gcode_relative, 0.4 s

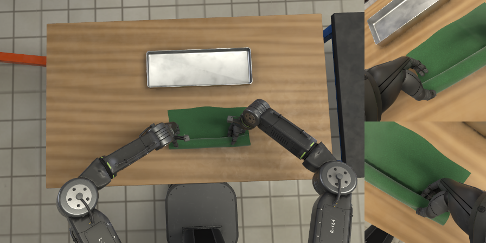R 477 -97 893, -80 24 -55, 57 0 -82, 23, tips 12 19 105, 21 55 106, 5 54 106, -8 36 47, -18 35 43. L 487 119 908, -51 -20 -83, -85 -1 53, 46, tips 13 -10 104, 20 -69 105, 5 -69 105, -8 -33 55, -18 -33 49. Base. Camera 473 90 1939, 8 0 -100, -4 -100 -1

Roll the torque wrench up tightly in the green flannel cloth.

T1 G91 G1 X-0.2 Y-0.1 Z0.1 A0.0 B0.0 C0.0 S7.7
T2 G91 G1 X-17.5 Y-0.7 Z-4.5 A-0.5 B-31.3 C-0.6 S46.7
